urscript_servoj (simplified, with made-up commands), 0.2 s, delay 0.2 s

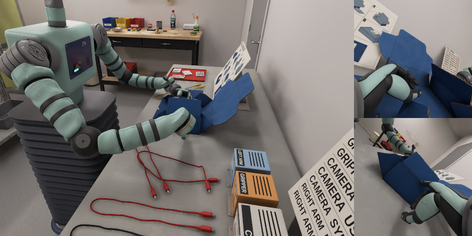R joints 43 27 -22 75 111 -87 -37, 527 -90 35, 3 29 -96, 9 95 29, 52, tips 13 17 104, 22 118 85, 3 45 105. L joints 15 30 -14 94 113 -41 16, 497 133 63, 2 -97 -23, -99 0 -11, 10, tips 13 -28 104, 18 -51 105, 3 -51 105. Torso joints 271. Base. Camera 584 -822 532, -11 86 -50, 99 13 1
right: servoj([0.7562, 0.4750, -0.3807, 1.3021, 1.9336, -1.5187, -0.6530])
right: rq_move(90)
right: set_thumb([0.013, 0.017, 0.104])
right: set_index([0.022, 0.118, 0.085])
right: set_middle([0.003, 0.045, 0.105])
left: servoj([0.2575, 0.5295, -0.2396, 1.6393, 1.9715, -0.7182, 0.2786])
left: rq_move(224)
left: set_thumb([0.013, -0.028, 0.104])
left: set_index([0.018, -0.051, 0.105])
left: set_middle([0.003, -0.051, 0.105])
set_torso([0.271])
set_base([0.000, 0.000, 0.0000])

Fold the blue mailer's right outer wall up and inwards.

right: servoj([0.7534, 0.4622, -0.4017, 1.2597, 1.8798, -1.5078, -0.6733])
right: rq_move(144)
right: set_thumb([0.013, 0.020, 0.104])
right: set_index([0.018, 0.086, 0.106])
right: set_middle([0.003, 0.045, 0.104])
left: servoj([0.2626, 0.5276, -0.2408, 1.6338, 1.9705, -0.7179, 0.2790])
left: rq_move(220)
left: set_thumb([0.012, -0.027, 0.105])
left: set_index([0.018, -0.050, 0.105])
left: set_middle([0.004, -0.051, 0.105])
set_base([0.000, 0.000, 0.0006])
